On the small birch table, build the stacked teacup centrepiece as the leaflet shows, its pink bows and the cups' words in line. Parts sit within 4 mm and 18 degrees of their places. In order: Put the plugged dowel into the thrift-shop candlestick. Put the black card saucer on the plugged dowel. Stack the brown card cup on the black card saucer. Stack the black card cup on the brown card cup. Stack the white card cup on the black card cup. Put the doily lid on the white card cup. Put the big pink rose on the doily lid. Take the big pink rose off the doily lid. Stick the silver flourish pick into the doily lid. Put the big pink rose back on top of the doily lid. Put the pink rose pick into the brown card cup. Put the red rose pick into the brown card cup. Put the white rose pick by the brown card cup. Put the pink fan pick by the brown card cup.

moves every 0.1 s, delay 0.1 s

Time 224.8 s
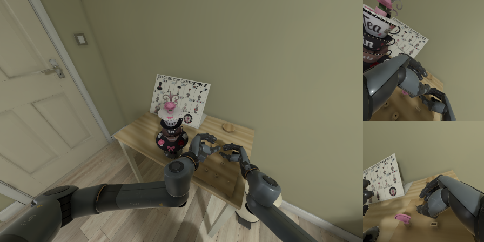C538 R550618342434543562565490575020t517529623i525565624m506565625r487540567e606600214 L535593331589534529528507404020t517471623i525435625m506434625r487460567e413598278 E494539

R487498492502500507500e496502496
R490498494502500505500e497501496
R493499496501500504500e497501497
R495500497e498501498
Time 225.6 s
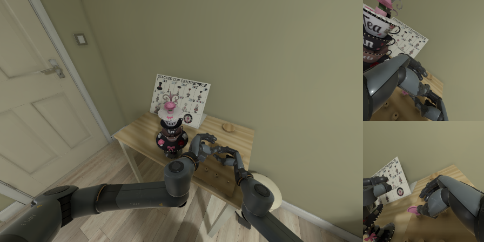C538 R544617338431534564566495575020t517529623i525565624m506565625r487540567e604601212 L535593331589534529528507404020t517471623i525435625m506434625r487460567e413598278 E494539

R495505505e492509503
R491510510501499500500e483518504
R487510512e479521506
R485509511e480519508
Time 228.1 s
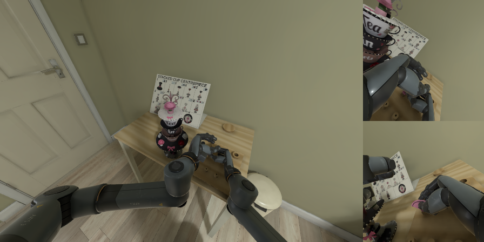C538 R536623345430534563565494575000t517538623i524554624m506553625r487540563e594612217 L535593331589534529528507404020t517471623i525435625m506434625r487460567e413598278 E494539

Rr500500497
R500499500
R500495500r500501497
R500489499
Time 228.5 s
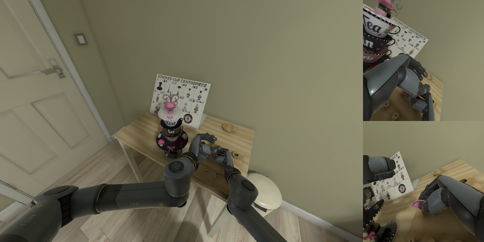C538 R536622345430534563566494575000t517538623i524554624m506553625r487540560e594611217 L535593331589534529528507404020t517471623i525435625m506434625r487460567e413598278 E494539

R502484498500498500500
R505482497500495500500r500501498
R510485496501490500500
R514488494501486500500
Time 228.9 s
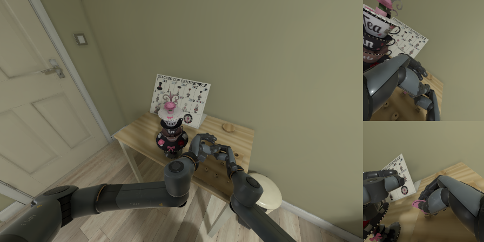C538 R538615343427533559561494579000t517538623i524554624m506552624r487542557e603605218 L535593331589534529528507404020t517471623i525435625m506434625r487460567e413598278 E494539

R516490493501483500500
R517490493502482500500
R517491492502483500500
R516492493501483500500
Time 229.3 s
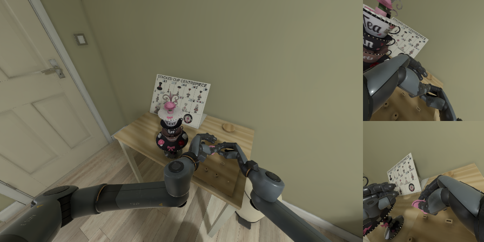C538 R544611340414533540539492592000t517538623i524554624m506552624r487542556e613592218 L535593331589534529528507404020t517471623i525435625m506434625r487460567e413598278 E494539

R516490494501482500500
R515489495501483500500e513480509
R511487498501483500500
R507484502502482500500
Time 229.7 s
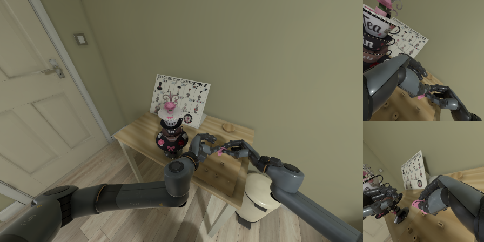C538 R550607336407533517514490599000t517538623i524555624m506552624r487542556e620583222 L535593331589534529528507404020t517471623i525435625m506434625r487460567e413598278 E494539

R505481505502482500500
R504482505501483499500
R502486504501487499500
R501490503501492500500
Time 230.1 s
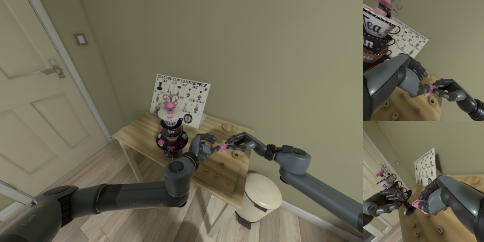C538 R553599337406534493488488599000t517538623i524555624m506552624r487542556e624576233 L535593331589534529528507404020t517471623i525435625m506434625r487460567e413598278 E494539

R501494501500496500500
hold
hold
hold
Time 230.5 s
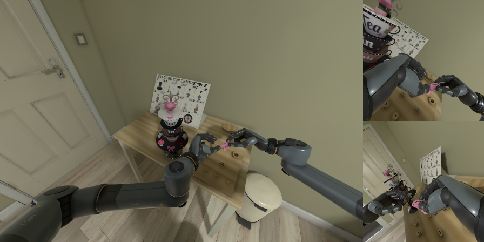C538 R553597337407534488483488598000t517538623i524555624m506552624r487542556e624575235 L535593331589534529528507404020t517471623i525435625m506434625r487460567e413598278 E494539

L504502503499501499500
L509504506498503499500
L513506507498505498500e509506500
L516507507499505498500e514512496
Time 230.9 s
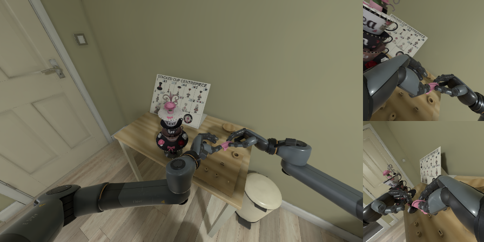C538 R553597337407534488483488598000t517538623i524555624m506552624r487542556e624575235 L538595333591533524524504403020t517471623i525435625m506434625r487460567e415599279 E494539

L515506505
L513504503
L509503502
L505502501499500500500
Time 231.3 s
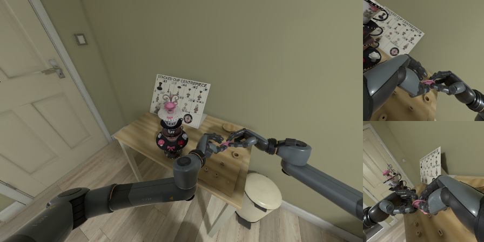C538 R553597337407534488483488598000t517538623i524555624m506552624r487542556e624575235 L544597334592533522522504403020t517471623i525435625m506434625r487460567e421602279 E494539

L502501501
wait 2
Lt500498500i500503500m500504499
Lt500496500i500505500m500506499
Lm500506500
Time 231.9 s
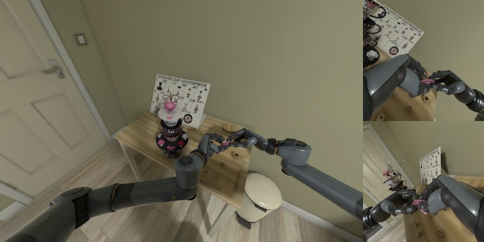C538 R553597337407534488483488598000t517538623i524555624m506552624r487542556e624575235 L545597335592533522522503403018t517471623i525436625m506436625r487460567e421602279 E494539

Lt500496500i500505500m500505500
Lt500497500i500505500m500505500
Lt500497500i500505500m500505500
Lt500496500i499505500m500505500
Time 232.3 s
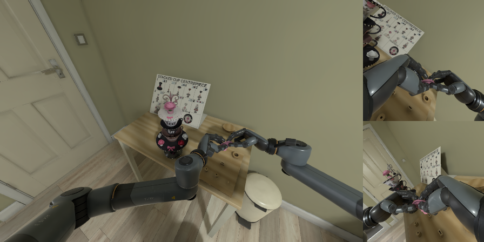C538 R553597337407534488483488598000t517538623i524555624m506552624r487542556e624575235 L545597335592533522522503403007t517466623i524442625m506443625r487460567e421602279 E494539

Lt500496500i499505500m500505500
Lt500496500i500504500
Lt500499499i500502499m500501499
Lt500495498i500503498m500502498r500500499
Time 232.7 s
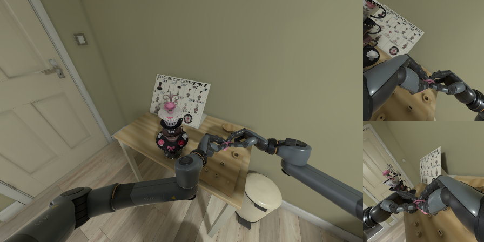C538 R553597337407534488483488598000t517538623i524554624m506552624r487542556e624575235 L545597335592533522522503403000t517464624i524446625m506447625r487460567e421602279 E494539

Lt501491497i500505498m500504498r500500497
Lt501490497m500504498
Lr500500497
Li500506498m500504498r500500497
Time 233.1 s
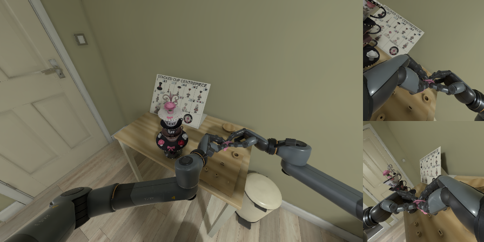C538 R553597337407534488483488598000t517538623i524554624m506552624r487542556e624575235 L545597335592533522522503403000t517462623i524446625m506448624r487460564e421602279 E494539

Lr500500497
Lr500500497
Rt501507498i500497499m500496499r500501500
Rt500502500i500499500m500499500r500501500 Lr500500497
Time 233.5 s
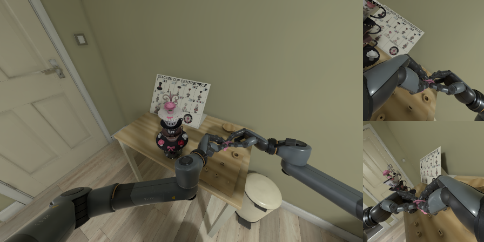C538 R553597337407534488483488598000t517538623i524554624m506552624r487542556e624575235 L545597335592533522522503403000t517462623i524447625m506448624r487460561e422602279 E494539

Rt500499500i500501500m500501500r500499500
Rt500499500i500502500r500499500
Rt500499500i500502500m500502500 Lr500499499
Rt500498500i500503500m500503500
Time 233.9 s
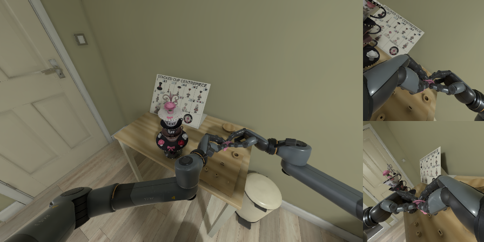C538 R553597337407534488483488598002t517536623i524556624m506553625r487542556e624575235 L545597335592533522522503403000t517462623i524447625m506448624r487460558e421602279 E494539

Rt500494500i501506500m500508500r500500502
Rt500493500m500509500r500499505 Lr500499499
Rt500496500r500498506
Rt500499500m500503500r500499506
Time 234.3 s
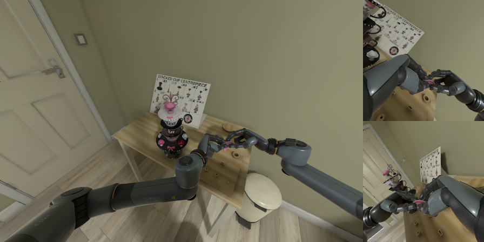C538 R553597337407534488483488598015t517530624i525561624m506561625r487541560e624575235 L545597335592533522522503403000t517462623i524447625m506448624r487458557e421602279 E494539

Ri500501501r500500505
Rr500500504
hold
hold
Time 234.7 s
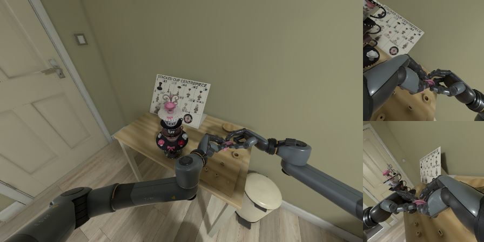C538 R553597337407534488483488598016t517530624i525563625m506563625r487540566e624575235 L545597335592533522522503403000t517462623i524447625m506448624r487458557e421602279 E494539

R504498501
R509496502
R517493503 L500501500
R522490504501500499500 L498500499
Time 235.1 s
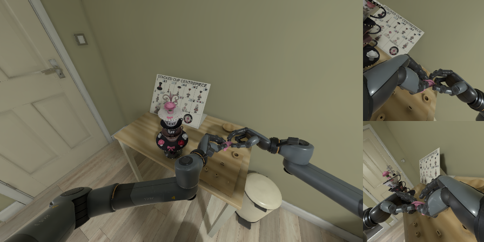C538 R557596338407534488483488598016t517530624i525563625m506563625r487540566e625573235 L545598335592533522522503403000t517462623i524447625m506448624r487458557e422602279 E494539

R518485508505502497500 L491498497500499500500
R509481511508503495500i500501500 L481495495500496500500
R500478515511505492500 L468493492500490500500e482503487
R494476517513506490500t500499500m500501500 L460492489500485500500e482506482
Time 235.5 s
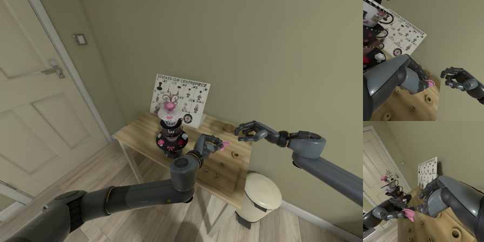C538 R562588343409542497486478597016t517530624i525563625m506563625r487540566e625571235 L536596333590533529529503404000t517462623i524447625m506448624r487458557e416603275 E494539

R490478516514507490500 L458491487500483500500e485509479
R487481514514507490500 L458491487500482500500e488509480
R482485511514507490500 L457491488499481499500e490508480
R477490508513507490500 L457492489499481499500e491507481
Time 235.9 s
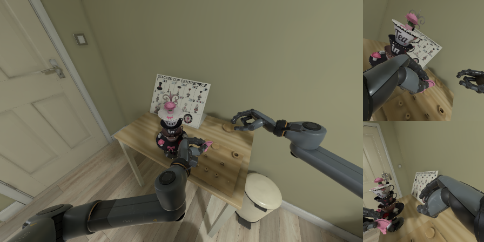C538 R557580350417554516491460591018t517530624i525564625m506564625r487540566e625570237 L517592328579533551554502416000t517462623i524447625m506448624r487458557e410606266 E494539

R473495506513507490500 L458491488500482500500e497513475
R470497504514507489500t500499500i500501500m500501500 L458491488500482500500e502518471
R469498503514507489500 L458492489500481500500e503515473
R468500502514507490500 L458491489500481500500e506516471
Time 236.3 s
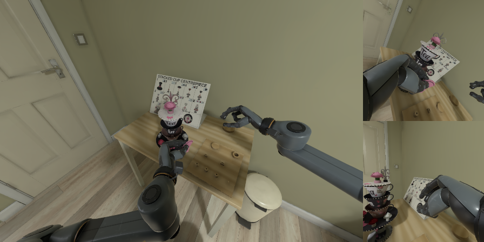C538 R544579353430561536493443582019t517529624i525564625m506565625r487540566e626569241 L497588324563533571574502433000t517462623i524447625m506448624r487458557e409612255 E494539

R468502501514507490500 L458491489499481500500e512518467
R469503499514507490500 L459492490499481500500e518520463
R470504495514507490500 L462494496500482500500e521519464
R471507492514507490500 L466497505500484500500e518513478
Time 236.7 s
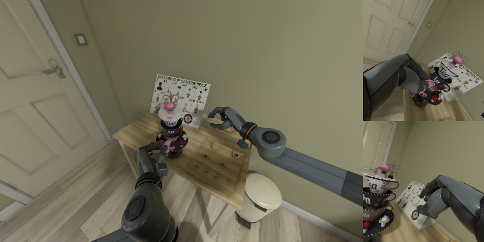C538 R531580353444561556491428569020t517529624i525565625m506565625r487540566e625565251 L479584321542534584590501456000t517462623i524447625m506448624r487458557e415620240 E494539

R473510490514507490500 L475502520500488500500
R474512488514507490500 L484507535500491500500
R475514487513507490500e488531517 L490510545500494500500e507499520
R477513486511506491500 L492511549500496500500e505497523
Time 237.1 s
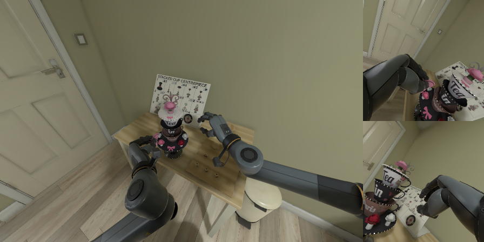C538 R520585349460554574486417554020t517529624i525565625m506565625r487540566e622574259 L470587334529534589595501469000t517462623i524447625m506448624r487458557e419621242 E494539

R482510489508504493500 L493512548e504495523
R488506493506502495500 L494511544500498500500e503495521
R495503497 L496508532
R499501499 L498505520
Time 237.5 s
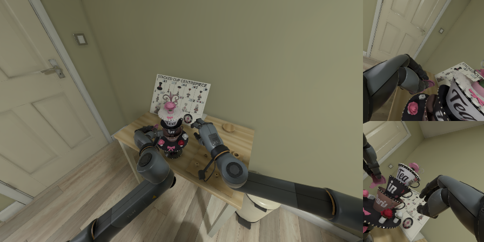C538 R514588346468550581481413546020t517529624i525565625m506565625r487540566e618582262 L467592353526534590596501472000t517462623i524447625m506448624r487458557e421619251 E494539

L499502509
hold
hold
hold
L506503499500498499500
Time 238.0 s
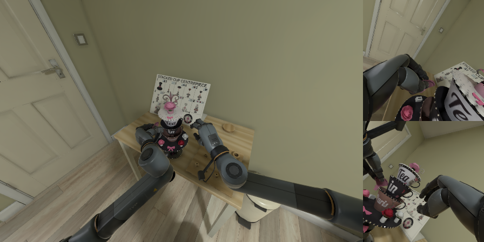C538 R514588346467550580481413546020t517529624i525565625m506565625r487540566e618582262 L467592355526534590596501472000t517462623i524447625m506448624r487458557e421619252 E494539

L511505499500496497500
L509507499
L504508500
L501505500
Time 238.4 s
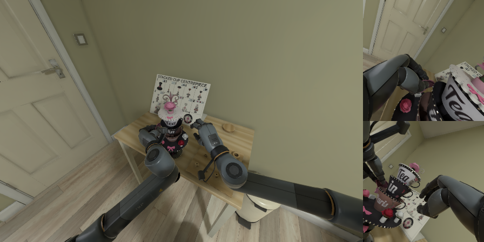C538 R514588346467550580482413546020t517529624i525565625m506565625r487540566e617582262 L470595355524534591597498475000t517462623i524447625m506448624r487458557e425620252 E494539

hold
hold
hold
L499501500
L498501501
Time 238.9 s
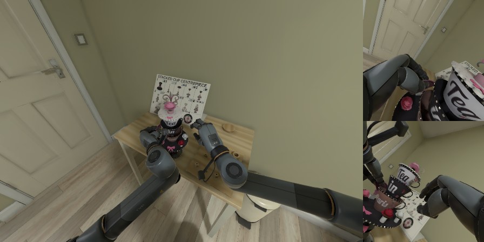C538 R514588346467550580481413546020t517529624i525565625m506565625r487540566e618582262 L470595355524534591597498475000t517462623i524447625m506448624r487458557e425620252 E494539

L498500501500499501500
hold
hold
L500501500499500499500
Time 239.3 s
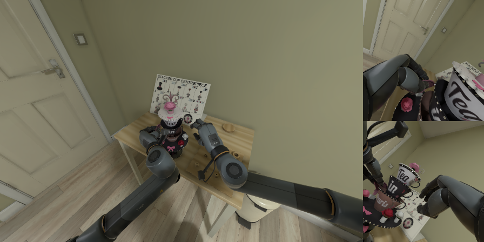C538 R514588346467550580481413546020t517529624i525565625m506565625r487540566e618582262 L470596355523534591597499476000t517462623i524447625m506448624r487458557e425620252 E494539

hold
L500502500
L500502500
L500502500
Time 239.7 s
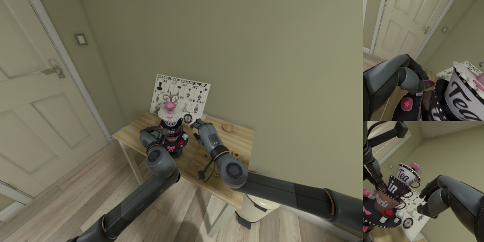C538 R514588346467550580481413546020t517529624i525565625m506565625r487540566e618582262 L470596355523535591597498476000t517462623i524447625m506448624r487458557e425620252 E494539

L500502500
hold
hold
hold
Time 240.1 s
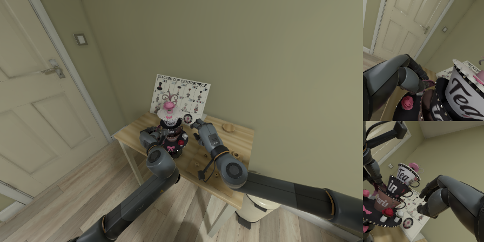C538 R514588346467550580481413546020t517529624i525565625m506565625r487540566e618582262 L470597355523534591597498476000t517462623i524447625m506448624r487458557e425620252 E494539

hold
hold
L500499500
L500498500
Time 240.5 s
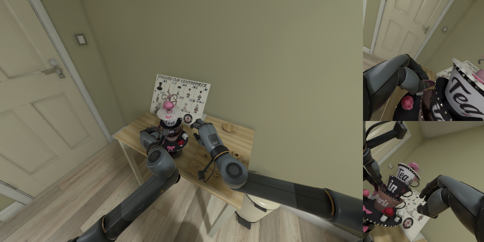C538 R514588346467550580481413546020t517529624i525565625m506565625r487540566e618582262 L470597355523535591597498476000t517462623i524447625m506448624r487458557e425620252 E494539

L500497500
L500497500e497498503
hold
hold
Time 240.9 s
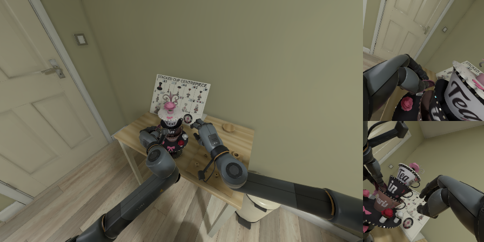C538 R514588346467550580481413546020t517529624i525565625m506565625r487540566e618582262 L470596355523535591597498476000t517462623i524447625m506448624r487458557e425620253 E494539

hold
hold
hold
hold
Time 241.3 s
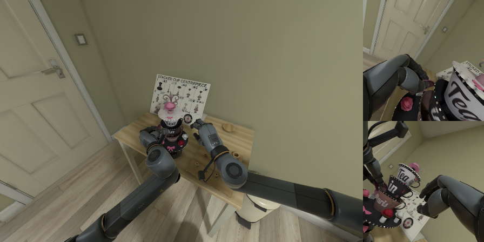C538 R514588346467550580481413546020t517529624i525565625m506565625r487540566e618582262 L470596355523535591597498476000t517462623i524447625m506448624r487458557e425620253 E494539

hold
hold
hold
L499501500501501500500
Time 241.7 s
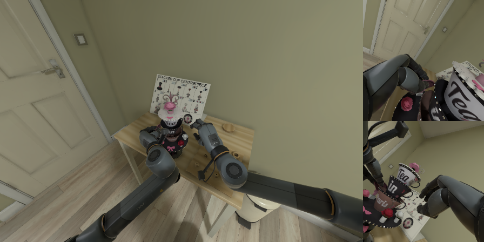C538 R514588346467550580481413546020t517529624i525565625m506565625r487540566e618582262 L470596355523535591597498476000t517462623i524447625m506448624r487458557e425620253 E494539

L499501499502502500500
L499502499
L500502500
L500502500
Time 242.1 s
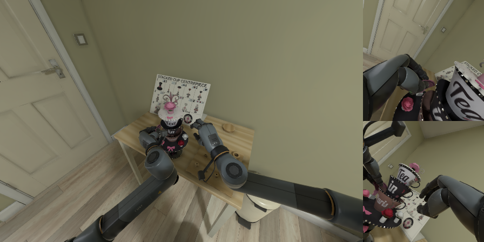C538 R514588346467550580481413546020t517529624i525565625m506565625r487540566e618582262 L470596355525533591597499474000t517462623i524447625m506448624r487458557e423620252 E494539

L500502500
L500502500
hold
hold
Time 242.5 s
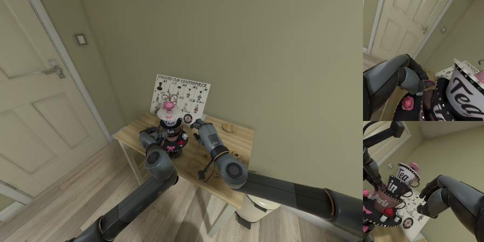C538 R514588346467550580481413546020t517529624i525565625m506565625r487540566e618582262 L470597355525533591597499474000t517462623i524447625m506448624r487458557e423620251 E494539

hold
L500500500
L500499500
L500498500
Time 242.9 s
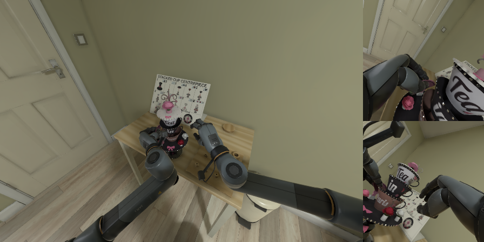C538 R514588346467550580481413546020t517529624i525565625m506565625r487540566e618582262 L470597355525533591597499474000t517462623i524447625m506448624r487458557e423620251 E494539

L500497500
L500497500
hold
hold
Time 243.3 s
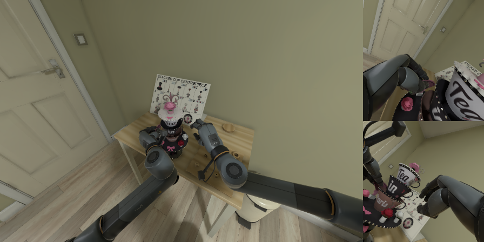C538 R514588346467550580481413546020t517529624i525565625m506565625r487540566e618582262 L470596355525533591597498474000t517462623i524447625m506448624r487458557e424620252 E494539

L500499500
hold
hold
hold
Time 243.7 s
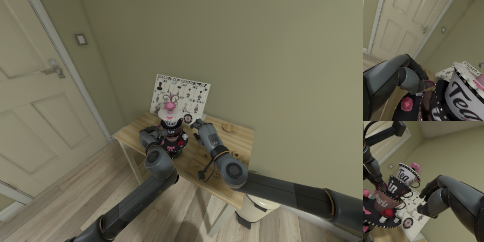C538 R514588346467550580481413546020t517529624i525565625m506565625r487540566e618582262 L470596355525533591597498474000t517462623i524447625m506448624r487458557e424620252 E494539

hold
hold
hold
L500501500500500501500
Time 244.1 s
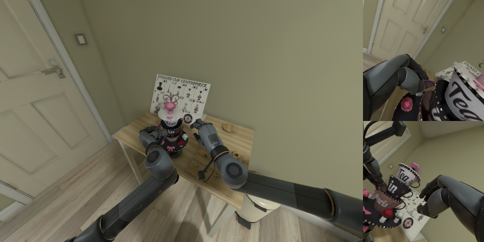C538 R514588346467550580481413546020t517529624i525565625m506565625r487540566e618582262 L470596355525533591597498474000t517462623i524447625m506448624r487458557e424620252 E494539

L500501500499500501500
L500501500
L500501500
L500502500
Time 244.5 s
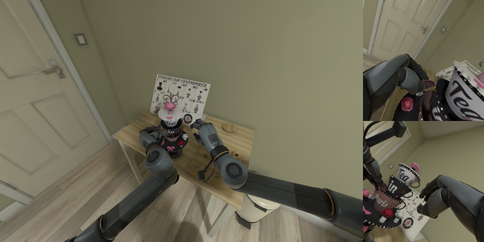C538 R514588346467550580481413546020t517529624i525565625m506565625r487540566e618582262 L470596355525534591597499474000t517462623i524447625m506448624r487458557e424620252 E494539

L500503500
hold
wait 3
L500501500
L500502500
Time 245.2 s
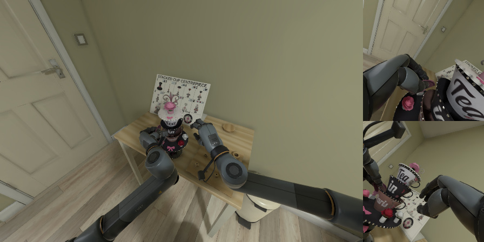C538 R514588346467550580481413546020t517529624i525565625m506565625r487540566e618582262 L470597355525534591597499474000t517462623i524447625m506448624r487458557e424620252 E494539

L500503500
L500504500500500501500
L500504499
L500503499
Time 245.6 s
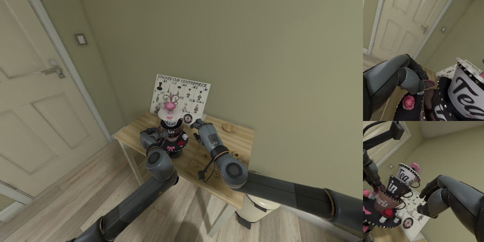C538 R514588346467550580481413546020t517529624i525565625m506565625r487540566e618582262 L470599355525534591597500474000t517462623i524447625m506448624r487458557e423620251 E494539

L500502500
hold
hold
Lt501493498i500505498m500502499r500499500
